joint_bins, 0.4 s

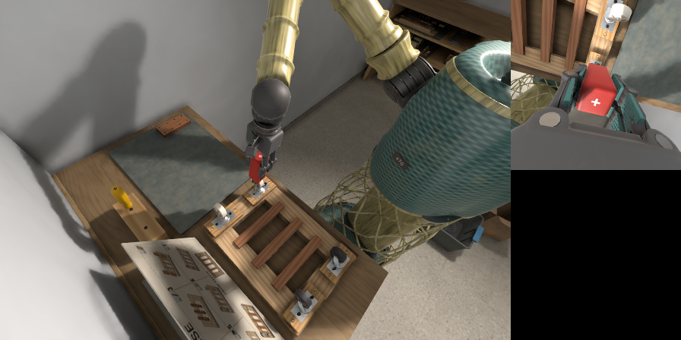R joints 135 35 49 118 -63 -65 38, 628 -118 1093, 2 0 -100, 44 -90 1, 42. Torso joints 667. Base. Camera 821 259 1652, -25 -52 -81, -94 33 8

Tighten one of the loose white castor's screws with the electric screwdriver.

128 128 128 128 128 129 128 3 128 128 128 128
